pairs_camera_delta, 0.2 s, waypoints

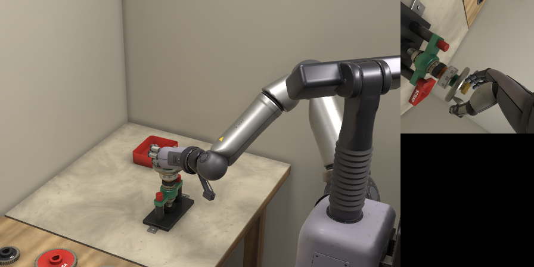R -75 57 1611, -3 -14 99, -100 -2 -3, 60, tips 13 3 105, 17 75 105, 3 75 105, -11 76 102. Base. Camera 1848, 1 -88 -48

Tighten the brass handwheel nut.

position x=-2 y=+0 z=+4 rotation rx=+15.6 ry=-1.1 rz=-1.2 grip=-1 thumb thumb_x=+0 thumb_y=+0 thumb_z=+0 index index_x=+0 index_y=-1 index_z=+1 middle middle_x=+0 middle_y=+0 middle_z=+0 ring ring_x=+0 ring_y=-1 ring_z=+1 | base forward=+0 left=+0 turn_left=-0.1
